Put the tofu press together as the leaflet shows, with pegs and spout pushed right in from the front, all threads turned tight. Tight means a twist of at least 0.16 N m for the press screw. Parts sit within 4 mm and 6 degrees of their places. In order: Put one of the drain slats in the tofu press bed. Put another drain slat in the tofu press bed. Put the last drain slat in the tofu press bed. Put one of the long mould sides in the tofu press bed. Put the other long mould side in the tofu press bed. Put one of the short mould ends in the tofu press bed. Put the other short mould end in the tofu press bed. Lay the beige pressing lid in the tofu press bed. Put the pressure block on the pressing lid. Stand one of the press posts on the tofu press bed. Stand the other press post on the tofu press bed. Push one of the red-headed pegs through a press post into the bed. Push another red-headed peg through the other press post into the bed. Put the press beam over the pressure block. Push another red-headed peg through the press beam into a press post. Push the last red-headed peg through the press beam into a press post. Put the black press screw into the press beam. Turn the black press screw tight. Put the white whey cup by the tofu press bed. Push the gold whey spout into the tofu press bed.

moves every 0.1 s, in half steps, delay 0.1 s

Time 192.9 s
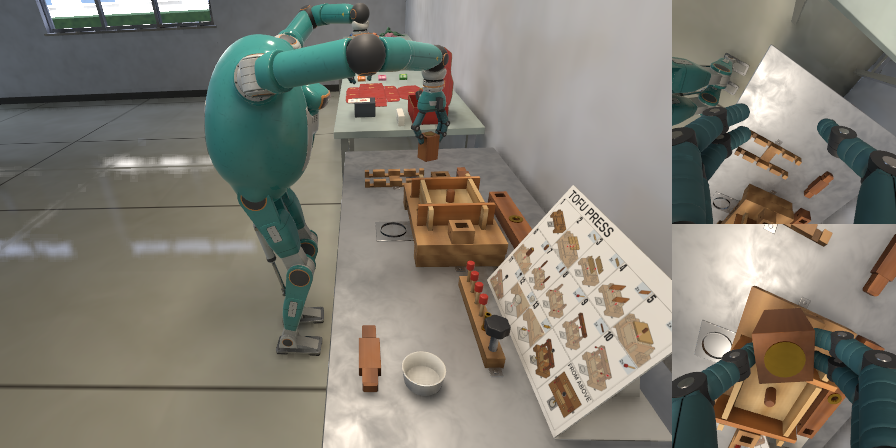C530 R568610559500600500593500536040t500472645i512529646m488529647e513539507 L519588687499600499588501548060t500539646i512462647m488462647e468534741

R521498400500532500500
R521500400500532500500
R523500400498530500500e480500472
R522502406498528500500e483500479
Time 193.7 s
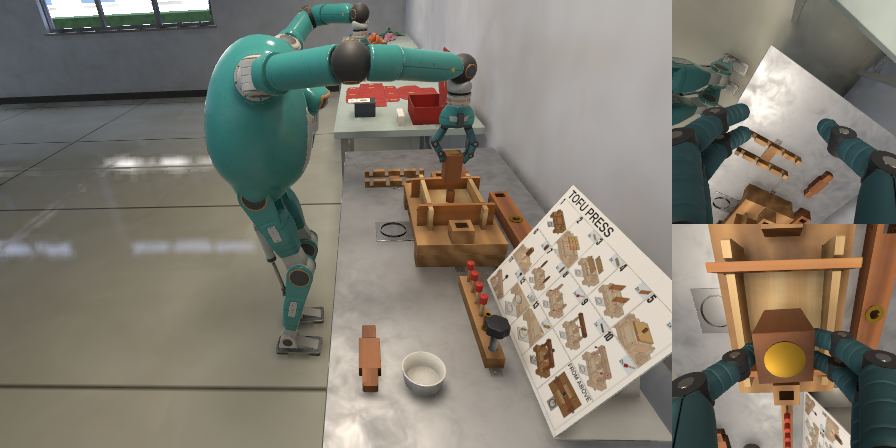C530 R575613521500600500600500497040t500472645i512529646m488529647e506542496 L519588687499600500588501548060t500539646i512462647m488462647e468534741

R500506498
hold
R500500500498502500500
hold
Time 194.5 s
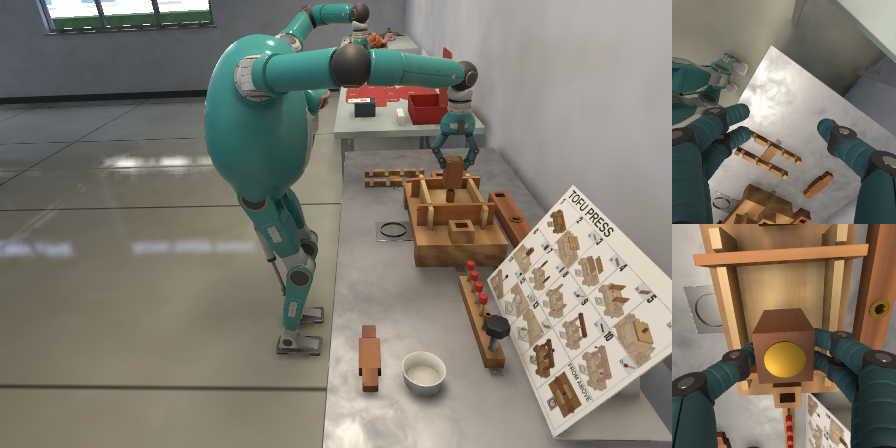C530 R575616521500600500600500496040t500472645i512529646m488529647e506543496 L519588687499600499588501548060t500539646i512462647m488462647e468534741

R500510500
R498510498
R498512500
R500512500
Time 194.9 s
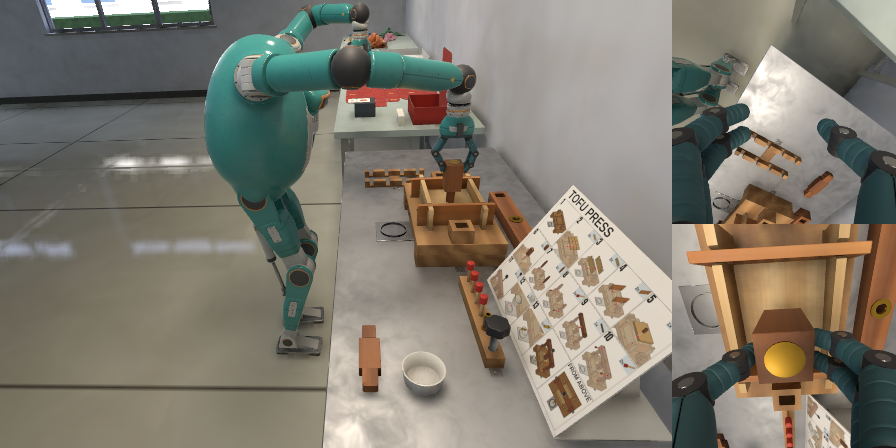C530 R575618520501600499600499496040t500472645i512529646m488529647e506544496 L519588687499600499588501548060t500539646i512462647m488462647e468534741

R502510500
R500510500
R500510502
R500510500
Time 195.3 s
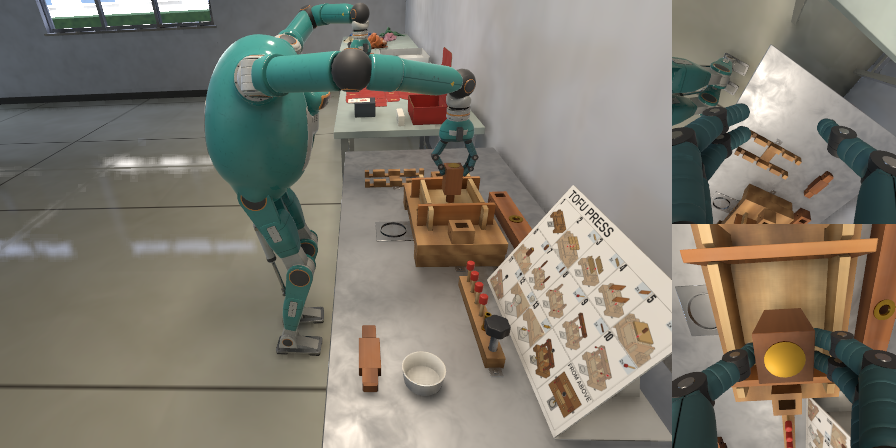C530 R575621520501600499600499496040t500472645i512529646m488529647e506545496 L519588687499600499588501548060t500539646i512462647m488462647e468534741

R500510500
R500512500
R500512500
R500510500
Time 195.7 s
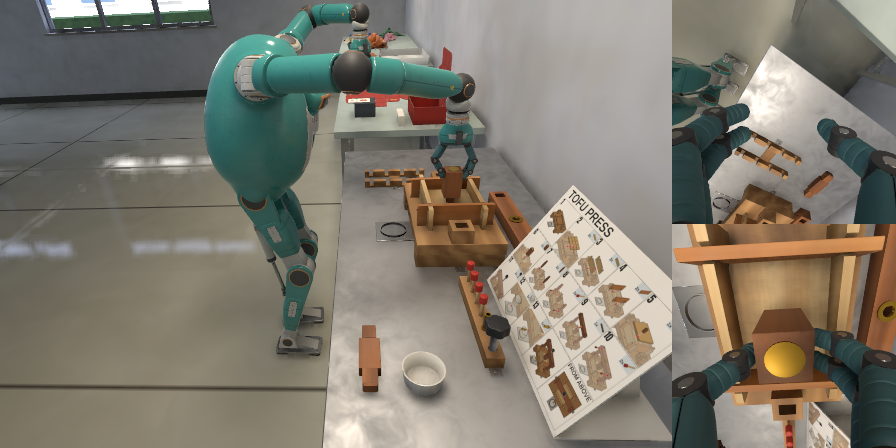C530 R575623520501600499600499496040t500472645i512529646m488529647e506547496 L519588687499600499588501548060t500539646i512462647m488462647e468534741

R500510500
R500510500
R500510500
R500510500
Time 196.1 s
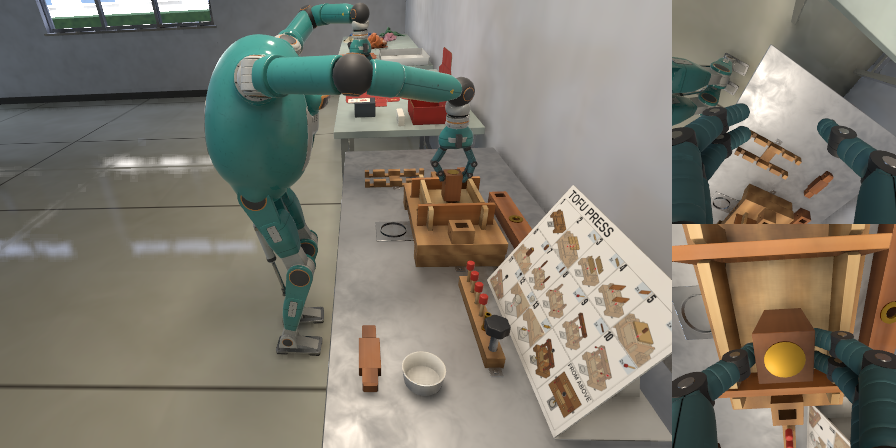C530 R575626520501600499600499496040t500472645i512529646m488529647e507548496 L519588687499600499588501548060t500539646i512462647m488462647e468534741

R500512500
R500510500
R500510500
R500506500
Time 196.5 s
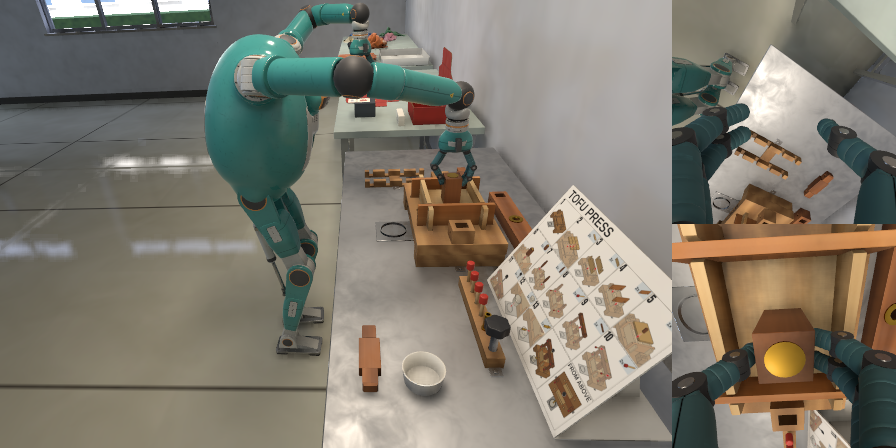C530 R575628520501600499600499496040t500472645i512529646m488528647e507549497 L519588687499600499588501548060t500539646i512462647m488462647e468534741

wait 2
R500502500t500520494i500484496m500483495
Rt500508498i500493499m500493499
R500500500t500499500i500501500m500501500
Rt500498500i500502500m500502500
Rt500498500i500503500m500503500
Rt500497500i500504500m500504500
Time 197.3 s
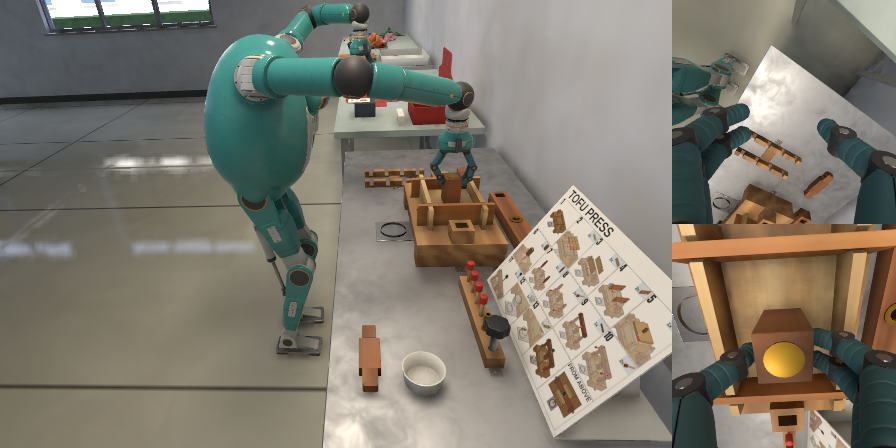C530 R575628520501600499600499496045t500469645i512531646m488531647e507549496 L519588687499600499588501548060t500539646i512462647m488462647e468534741

Rt500493500i500506500m500506500
Rt500494500
hold
R500496500
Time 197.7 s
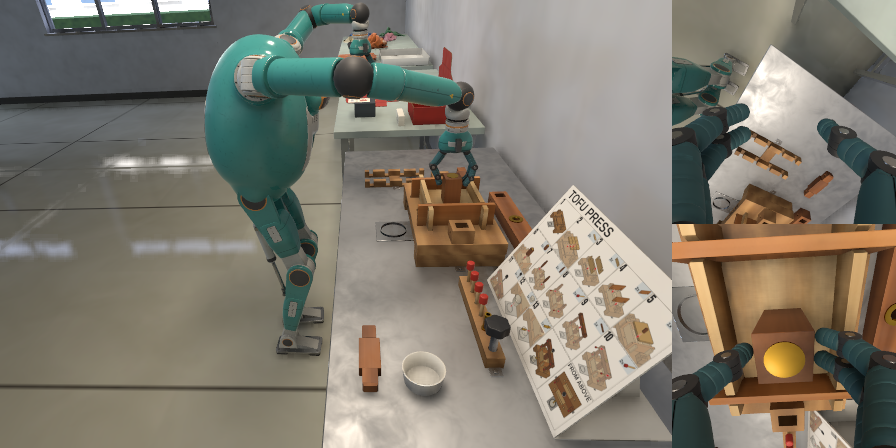C530 R575628520501600499600499496057t500463645i512536646m488536647e507549496 L519588687499600499588501548060t500539646i512462647m488462647e468534741

R500476500
R498456498e494472497
R491454482498500500500
R478468462496498499500t500499500i500501500m500502500
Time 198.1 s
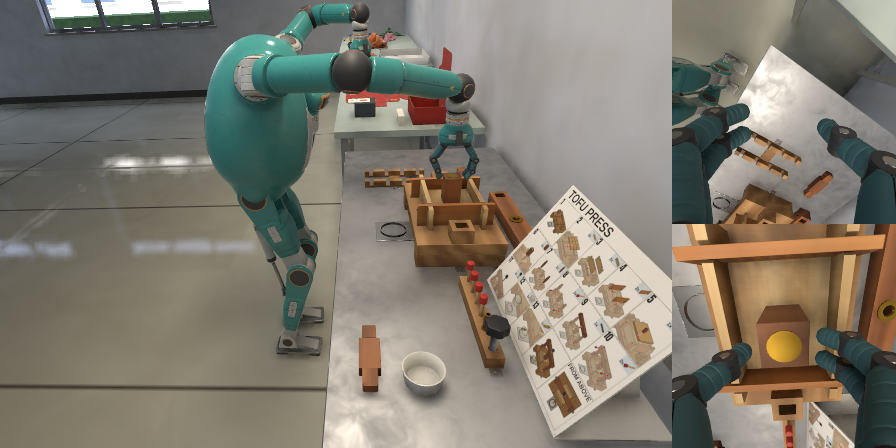C530 R575620519501600498600499496057t500462645i512537646m488537647e505544495 L519588687499600499588501548060t500539646i512462647m488462647e468534741

R466492438492500501500
R455514419490500500500m500501500
R450524413490500500500i500501500
R448524408489500502500e452494462
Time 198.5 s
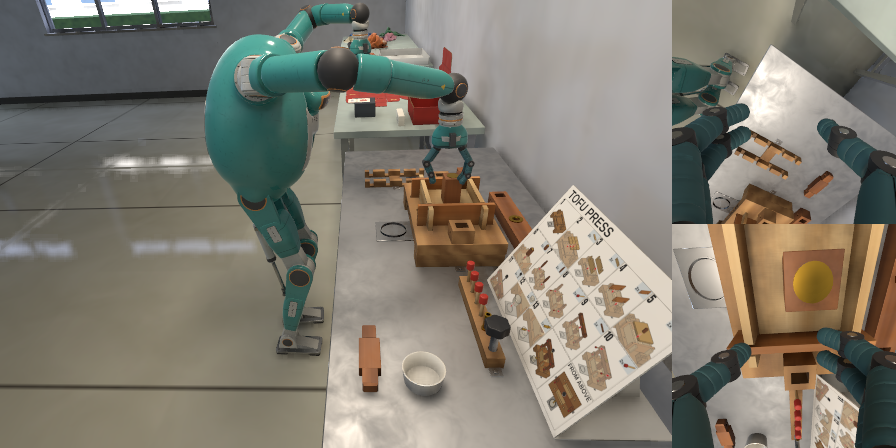C530 R565622502501600492600498496059t500461645i512537646m488538647e495543486 L519588687499600499588501548060t500539646i512462647m488462647e468534741

R450524409489500502500
R448526408488500500500
R448526408488500500500
R449524406488500500500
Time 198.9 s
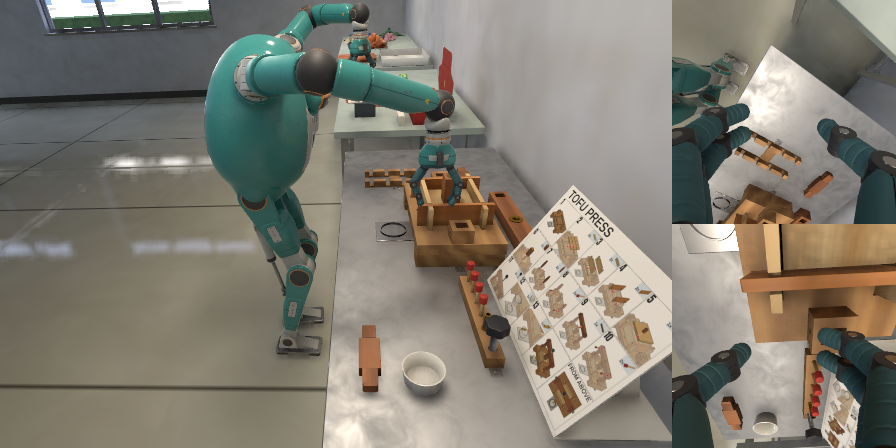C530 R554627482500599483600499497059t500461645i512538646m488538647e485543479 L519588687499600499588501548060t500539646i512462647m488462647e468534741

R450526409488500500500
R448526408489500502500
R450524409490500500500e462496484
R451524407488502500500
